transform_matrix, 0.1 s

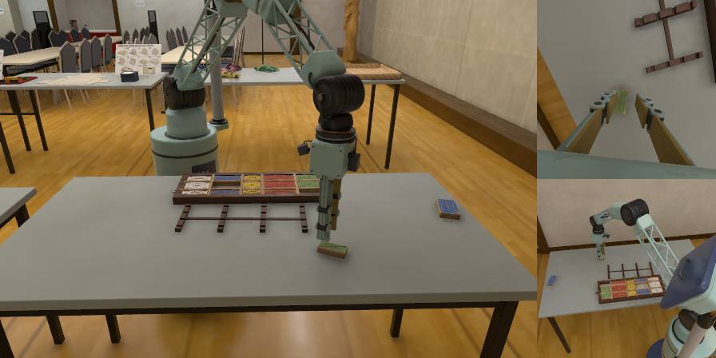R 926 -185 67, -2 0 -100, -34 94 1, 46. Base. Camera 1430 -899 585, -65 64 -41, 71 71 0
matrix: -0.941 -0.338 -0.022 0.926 -0.338 0.941 0.004 -0.185 0.020 0.011 -1.000 0.067; gripper: 0.046
base: 0.000 0.000 0.000

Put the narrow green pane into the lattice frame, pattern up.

matrix: -0.949 -0.314 0.000 0.947 -0.314 0.949 0.002 -0.189 -0.001 0.001 -1.000 0.063
